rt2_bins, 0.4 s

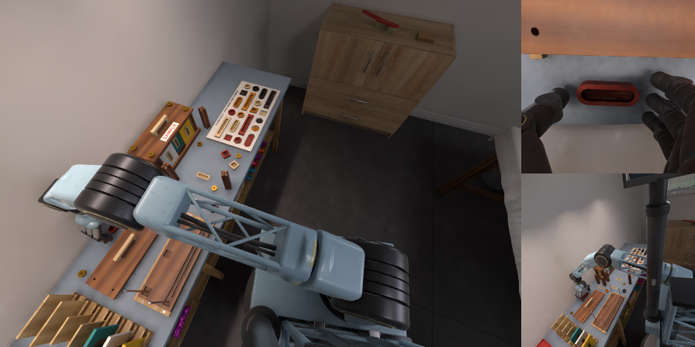R 184 862 817, 0 0 -100, -96 29 0, 101, tips 0 -64 176, 30 62 178, 0 61 178, -30 61 178. Base. Camera 5 213 1723, 48 7 -87, 14 -99 0

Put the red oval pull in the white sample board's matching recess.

0 128 128 120 128 128 128 85 128 128 128 128 128 128 128 128 128 128 128 128 128 128 128
